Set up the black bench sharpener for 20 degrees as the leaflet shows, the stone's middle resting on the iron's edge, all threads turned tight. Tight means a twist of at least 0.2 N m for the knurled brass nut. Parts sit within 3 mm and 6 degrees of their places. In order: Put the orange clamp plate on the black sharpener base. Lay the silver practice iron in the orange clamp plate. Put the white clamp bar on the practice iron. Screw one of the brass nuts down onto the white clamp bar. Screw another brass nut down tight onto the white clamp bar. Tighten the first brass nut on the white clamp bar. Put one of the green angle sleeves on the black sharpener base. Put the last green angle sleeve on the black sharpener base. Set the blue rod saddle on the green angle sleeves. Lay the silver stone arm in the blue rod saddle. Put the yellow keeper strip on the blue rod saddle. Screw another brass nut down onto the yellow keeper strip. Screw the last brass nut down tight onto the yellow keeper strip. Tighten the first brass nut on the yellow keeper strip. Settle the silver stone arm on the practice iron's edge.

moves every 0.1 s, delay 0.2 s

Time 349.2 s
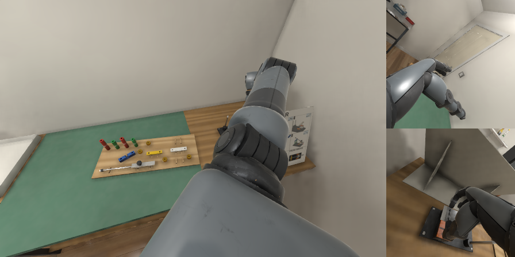C547 R588636392500600501512501401021t517520608i526569609m506545564r486543557e561546342 L373534227472502596595489528096t517513622i529394623m506393625r482393621e449551113 E443548

R500510500500500500500
R500506500t502506498
hold
R500501500
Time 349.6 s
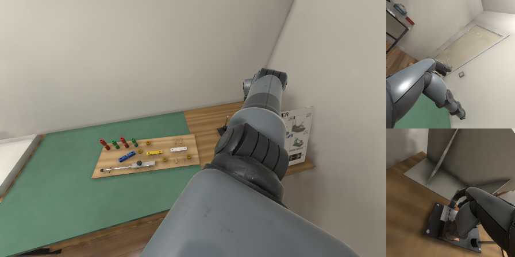C547 R588643392500600501512501401021t517520608i526569609m506545564r486543557e560554343 L373534227472502596595489528096t517513622i529394623m506393625r482393621e449551113 E443548

hold
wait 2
R500500499
R500502499
R500504499
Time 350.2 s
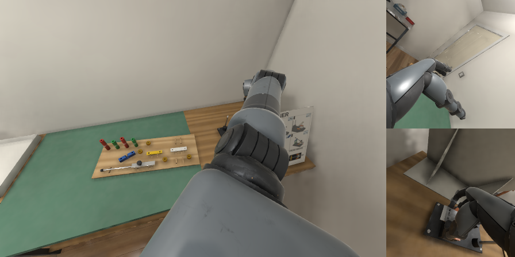C547 R588644392501600501512501401021t518520609i526569609m506545564r486543557e560555343 L373534227472502596595489528096t517513622i529394623m506393625r482393621e449551113 E443548

R500505498
R501505498
R501505498499499501500
R500504499
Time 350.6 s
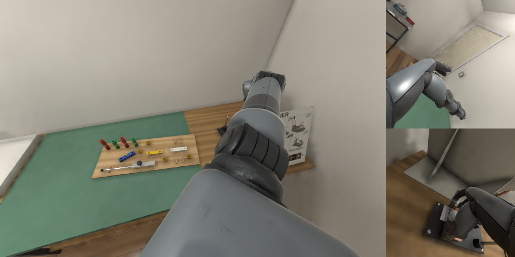C547 R588646392501600501512501401021t518520609i526569609m506545564r486543557e560556343 L373534227472502596595489528096t517513622i529394623m506393625r482393621e449551113 E443548

R500504499
R500505499
hold
hold
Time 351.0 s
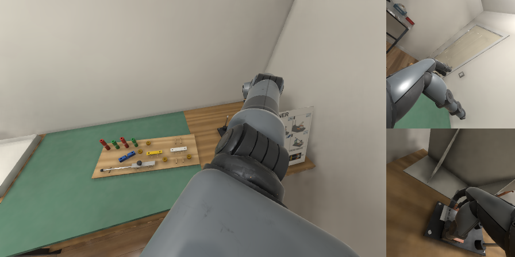C547 R588648391500600500513500401021t518520609i526569609m506545564r486543557e559558343 L373534227472502596595489528096t517513622i529394623m506393625r482393621e449551113 E443548

hold
Rt501505498i500493497
Rt500501499i500498499
Rt500499500i500501500
Rt500498500i500502500
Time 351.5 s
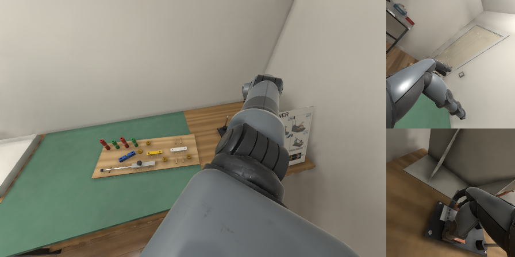C547 R588649391500600500513500401021t518520609i526569609m506545564r486543557e559559343 L373534227472502596595489528096t517513622i529394623m506393625r482393621e449551113 E443548

Rt500497500i500503500
Rt500495500i501507500m500499504r500499503
Ri501507500m500499507r500498506
Rt500498500m500498507r500497507
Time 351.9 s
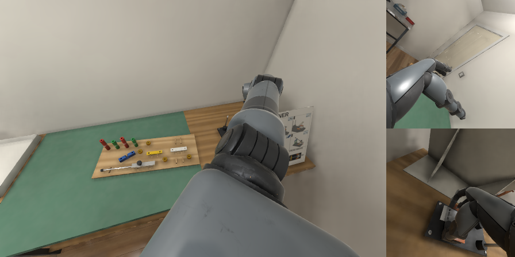C547 R588649391500600500513500401024t518518608i526571609m506545564r486543557e559559343 L373534227472502596595489528096t517513622i529394623m506393625r482393621e449551113 E443548

Ri500502500m500500506r500499506
Rm500500504r500500504
Rm500501503
R500499500
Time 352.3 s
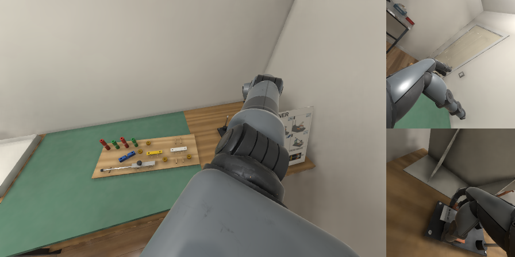C547 R588649391500600500513500401029t518515608i527578609m506543571r487540564e559559343 L373534227472502596595489528096t517513622i529394623m506393625r482393621e449551113 E443548

R500498500m500500501
R500497500
R500495500
R500487499
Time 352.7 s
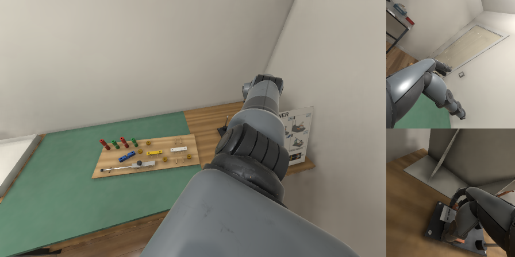C547 R588648391500600500513500401030t518515608i527578609m506544574r487541566e559559343 L373534227472502596595489528096t517513622i529394623m506393625r482393621e449551113 E443548

R500478499r500499501
R500468500
R499460500
R499453500
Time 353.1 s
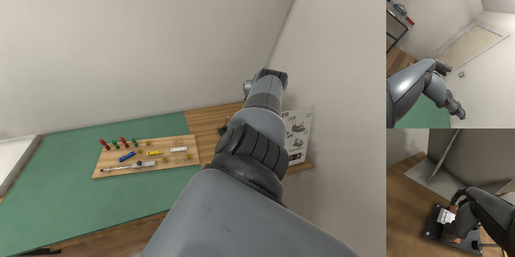C547 R588643391500600500512500401030t518515608i527578609m506544575r487541566e560553343 L373534227472502596595489528096t517513622i529394623m506393625r482393621e449551113 E443548

R498449499500500500500
R494449496503500499500
R487453493506501498500
R478470489511502497500e517461468
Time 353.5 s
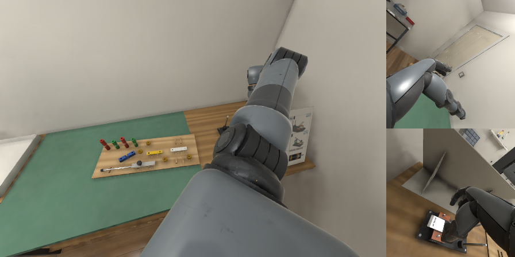C547 R588623391500600501513501401030t518515608i527578609m506544575r487540567e563538339 L373534227472502596595489528096t517513622i529394623m506393625r482393621e449551113 E443548

R470489486515502496500e518467465
R466504485517502495500e514475468
R465511485518502495500
R465514485517501496500
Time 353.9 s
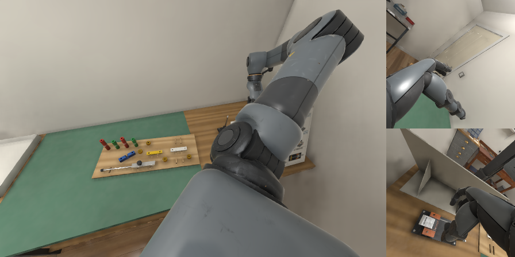C547 R579609387505598518511517402030t518515608i527578609m506544575r487540567e571521326 L373534227472502596595489528096t517513622i529394623m506393625r482393621e449551113 E443548

R463514484516501497500
R458515482516502499500
R454514480514502501500
R452513480509501504500
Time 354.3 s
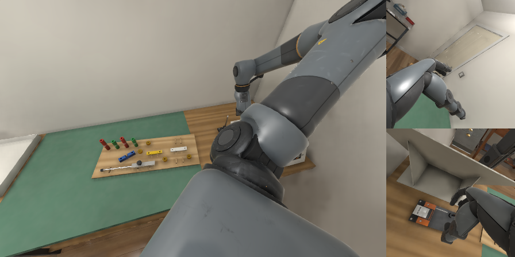C547 R564614381512589544511542410030t518515608i527578609m506544575r487540567e573512316 L373534227472502596595489528096t517513622i529394623m506393625r482393621e449551113 E443548

R452512481505500507500e501503503
R452512482502500509500e502507506
R453511482500499510500
R452511482498499510500
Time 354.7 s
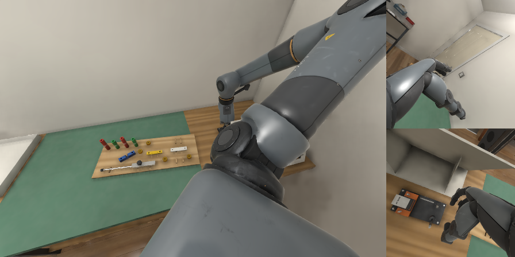C547 R543620373508581557507557418030t518515608i527578609m506544575r487540567e573511315 L373534227472502596595489528096t517513622i529394623m506393625r482393621e449551113 E443548

R452511482496500510500
R453513483494500508500
R453515484491500505500
R455518486487501503500
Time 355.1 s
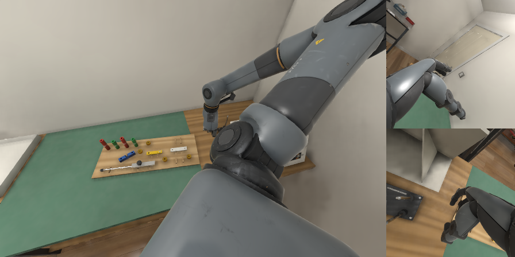C547 R521625365496583555499555417030t518515608i527578609m506544575r487540567e572515321 L373534227472502596595489528096t517513622i529394623m506393625r482393621e449551113 E443548

R458520487483501501500
R461521489482501499500
R464520490482502498500
R466520490482502497500
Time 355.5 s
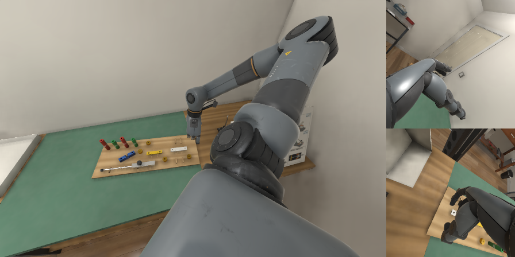C547 R501633357493592539496538408030t518515608i527578609m506544575r487540567e564527335 L373534227472502596595489528096t517513622i529394623m506393625r482393621e449551113 E443548

R468520491483501497500
R472521492486501498500
R478521494489501499500e473525511
R487518496493501499500e481518507
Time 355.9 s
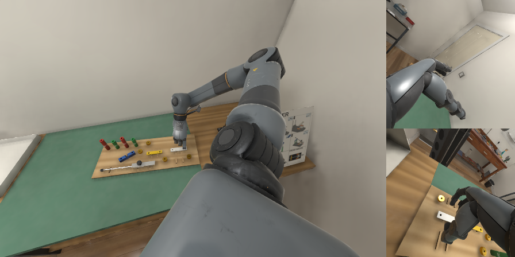C547 R486642352498599512494512401030t518515608i527578609m506544575r487540567e551544347 L373534227472502596595489528096t517513622i529394623m506393625r482393621e449551113 E443548

R494513498
R498508499499500500500
R499503500
R500501500
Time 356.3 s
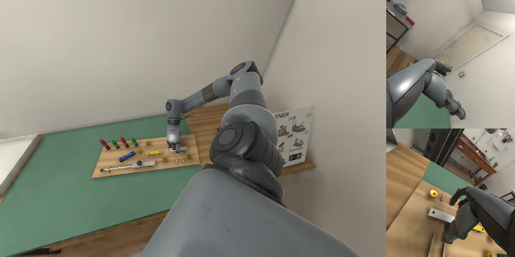C547 R479650349501600500493500400030t518515608i527578609m506544575r487540567e543553350 L373534227472502596595489528096t517513622i529394623m506393625r482393621e449551113 E443548

hold
hold
R500501500
R500507499t500504499i500496499
R500513498
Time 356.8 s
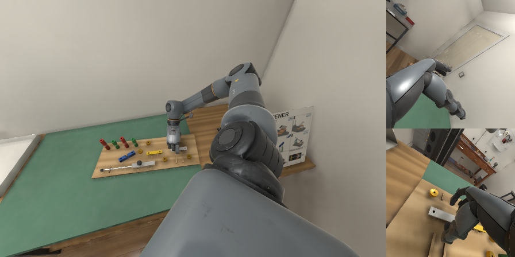C547 R479651349500600500493500400030t518515608i527578609m506544575r487540567e542554350 L373534227472502596595489528096t517513622i529394623m506393625r482393621e449551113 E443548

R500514498t500505499i500496499
R501510499t500504500i500496500
R501506500
R500503500t500499500i500499500
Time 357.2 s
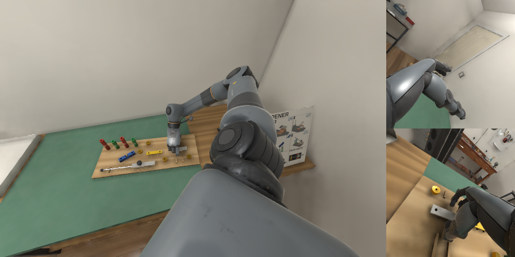C547 R479656348500600500493500400023t518519607i526574608m506544575r487540567e541556350 L373534227472502596595489528096t517513622i529394623m506393625r482393621e449551113 E443548

Rt500502499i500497499m500500499r500501498
Rt499500500i500500501m500500501r500501500
Rt500501500i500497500m500500499r500500499
Ri500500501m500500501r500500501
Rt500501500
Ri500501500
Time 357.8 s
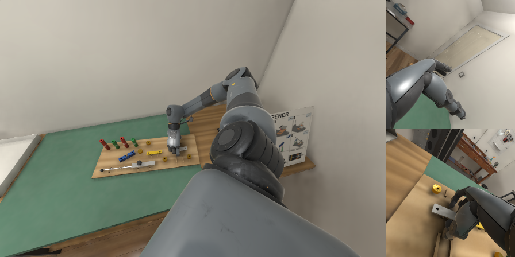C547 R479658348500600500493500400019t517521607i526570609m506544574r487540566e541557350 L373534227472502596595489528096t517513622i529394623m506393625r482393621e449551113 E443548

Rt500502500i500497500
Rt500505500i500495500
hold
Ri500495500
Rt500502500i500495500
Rt500502500i500495500
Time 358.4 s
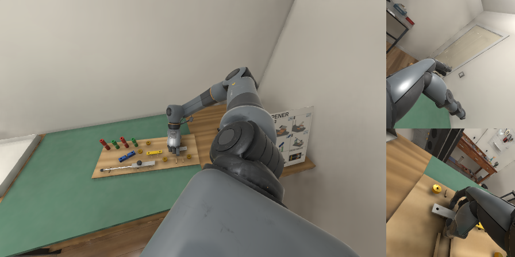C547 R479658348500600500493500400013t518526608i526566609m506544575r487541567e541557350 L373534227472502596595489528096t517513622i529394623m506393625r482393621e449551113 E443548

Rt500502500i500497500
Rt500500499i500498499m500500499
Rt501503498i500496497m500500497r500500498
Rt501506497i500493496r500500497
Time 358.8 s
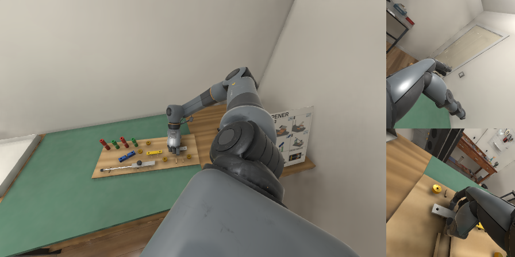C547 R479657348500600500493500400009t517527608i525562610m506544575r487541567e541557350 L373534227472502596595489528096t517513622i529394623m506393625r482393621e449551113 E443548

Rm500500497
Rt500507498i499493497m500500497r500500497
Rm500500497r500500497
Rm500500497
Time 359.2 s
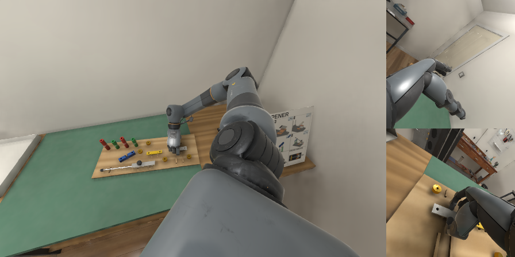C547 R479658348500600500493500400007t518529607i525561608m506544572r487541564e541557350 L373534227472502596595489528096t517513622i529394623m506393625r482393621e449551113 E443548

Rt502506498m500500497r500500497
hold
R500500500m500500497r500500497
R500498500
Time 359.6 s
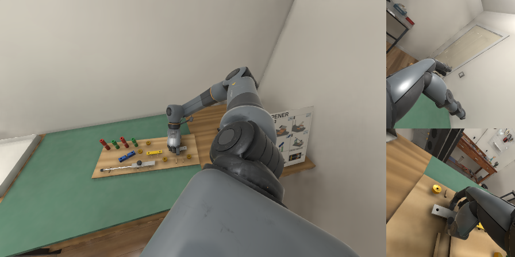C547 R479657349500600500493500400007t517529607i525560608m506544568r487541561e541557350 L373534227472502596595489528096t517513622i529394623m506393625r482393621e449551113 E443548

R500496500m500500497r500501498
R501493500
R502487500501499501500
R505481502502497501500t501507497i499495499m500501499r500501499
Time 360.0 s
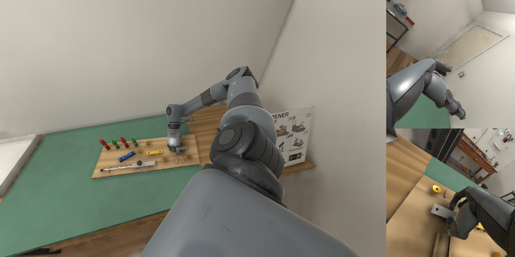C547 R479656349500600500493500400006t517529608i525559607m506544565r487541558e541557350 L373534227472502596595489528096t517513622i529394623m506393625r482393621e449551113 E443548

R511479505505494501500
R516479507507491501500
R520481509509488500500
R523483511511487500500
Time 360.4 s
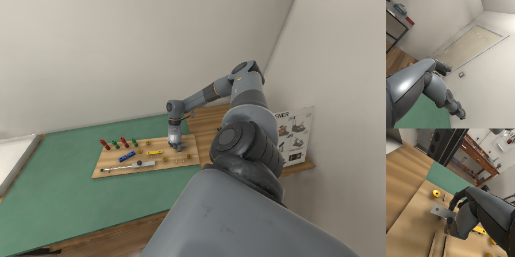C547 R482649350499600504498504400007t517529608i525559608m506545563r487542557e545551349 L373534227472502596595489528096t517513622i529394623m506393625r482393621e449551113 E443548

R524484511511487500500
R525484511511486499500
R525485511512486499500
R524485511512487498500
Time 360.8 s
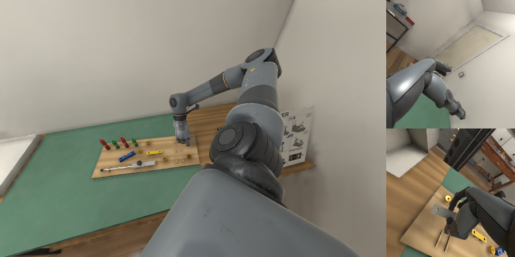C547 R491641355495598519517520403007t517529608i525559608m506545563r486542557e552541346 L373534227472502596595489528096t517513622i529394623m506393625r482393621e449551113 E443548

R525485511511487497500
R526485512511487496500
R528487512510487494500t502508496
R531488512508487492500
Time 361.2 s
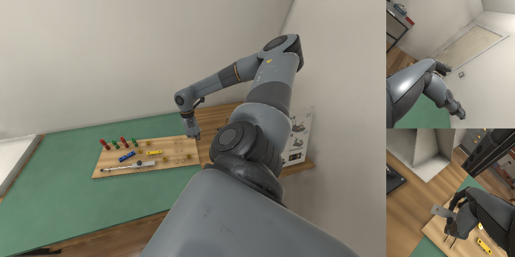C547 R502634361492593535537536414007t517529608i525559608m506545563r486542557e560533340 L373534227472502596595489528096t517513622i529394623m506393625r482393621e449551113 E443548

R533489512506487490500
R533490511504487489500
R533492511503488488500
R535493511502488487500
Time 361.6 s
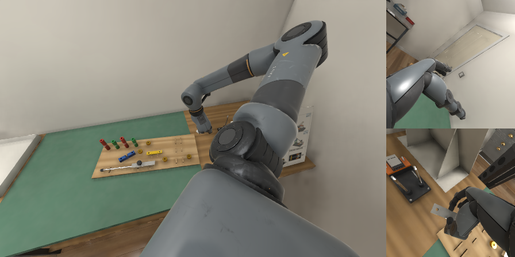C547 R515628367493589546558541429007t517529608i525559608m506545563r486542557e565526334 L373534227472502596595489528096t517513622i529394623m506393625r482393621e449551113 E443548

R534493511501488486500
R534493511500488486500
R534493510499488487500
R536493510499488487500e505495492
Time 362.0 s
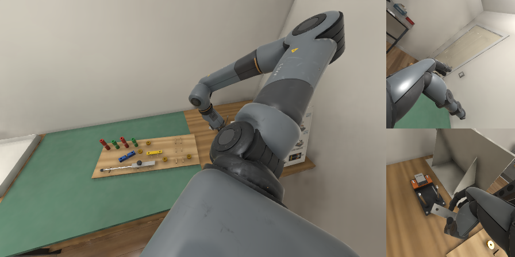C547 R531625372501588548577530443007t517529608i525559608m506545563r486542557e567522331 L373534227472502596595489528096t517513622i529394623m506393625r482393621e449551113 E443548

R536492511498488488500
R537490512495488489500
R537489511492488492500t502508495i500496499
R536489511489488495500
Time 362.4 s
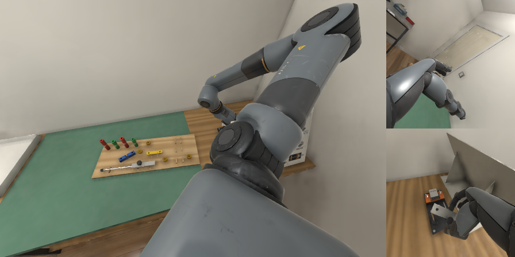C547 R547622377509588547590513459007t517529608i525559608m506545563r486542557e569519327 L373534227472502596595489528096t517513622i529394623m506393625r482393621e449551113 E443548

R533489511487488498500
R530489510486489500500
R529488510486490501500
R529489510486490502500
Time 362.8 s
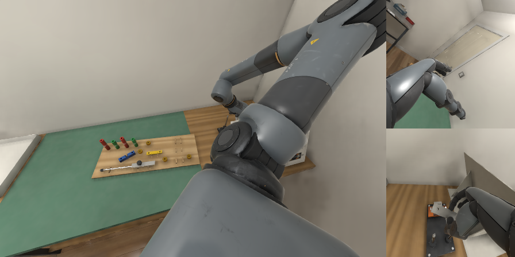C547 R562617382509593535597499476007t517529608i525560609m506545563r486542557e571514320 L373534227472502596595489528096t517513622i529394623m506393625r482393621e449551113 E443548

R530493510486489502500e506500493
R529499510486489503500
R524517509488491503500
R519535507491493502500
